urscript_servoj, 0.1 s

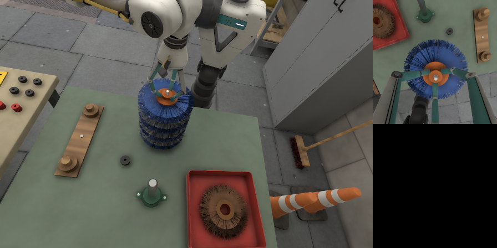R joints 116 52 -91 123 -71 96 16, 369 -144 284, 0 0 -100, -56 -83 0, 32, tips 0 -21 199, 20 12 199, -20 12 199. Torso joints 286. Base. Camera 785 -73 782, -54 3 -84, -22 96 17
servoj([2.0281, 0.9073, -1.5821, 2.1491, -1.2314, 1.6814, 0.2870])
rq_move(208)
set_thumb([0.000, -0.021, 0.199])
set_index([0.020, 0.012, 0.199])
set_middle([-0.020, 0.012, 0.199])
set_torso([0.286])
set_base([0.000, 0.000, 0.0000])

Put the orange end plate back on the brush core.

servoj([2.0702, 0.8975, -1.5642, 2.1184, -1.1840, 1.7155, 0.2778])
rq_move(202)
set_thumb([0.000, -0.023, 0.199])
set_index([0.022, 0.014, 0.199])
set_middle([-0.022, 0.014, 0.199])
